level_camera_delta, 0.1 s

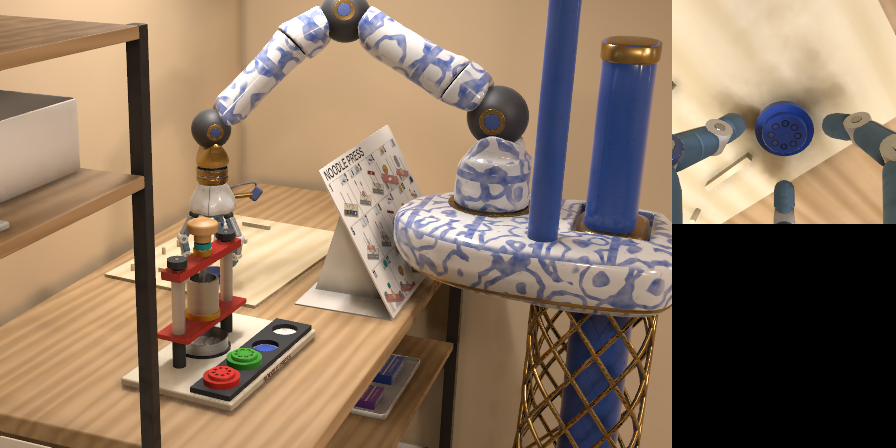R -219 664 1804, 1 100 0, -6 0 -100, 68, tips 0 -42 147, 36 21 147, -36 21 146. Base. Camera 725, 1 31 95, 100 -3 0

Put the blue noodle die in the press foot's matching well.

R500504500500500500501t500500500m500500500 B500500500
